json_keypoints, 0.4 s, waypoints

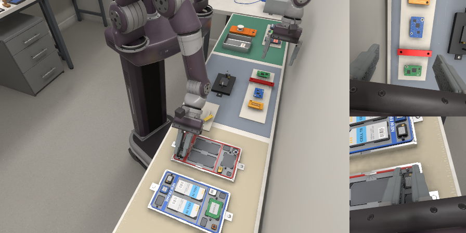R 446 -305 886, 29 -63 -72, -91 -41 -1, 17. L 456 220 1012, 9 -24 -97, -95 -31 -2, 94. Camera 756 -625 1550, -49 46 -74, 69 73 0
{"right": {"points": [412.0, -229.2, 973.0, 463.3, -297.0, 886.3, 429.3, -312.2, 886.0]}, "left": {"points": [445.2, 248.6, 1128.3, 402.2, 202.6, 1011.4, 510.7, 237.5, 1013.3]}}

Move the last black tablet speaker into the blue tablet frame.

{"right": {"points": [411.2, -229.4, 981.3, 460.5, -297.9, 894.4, 430.2, -311.4, 894.2]}, "left": {"points": [445.0, 248.3, 1128.5, 402.0, 202.4, 1011.5, 510.5, 237.2, 1013.4]}}
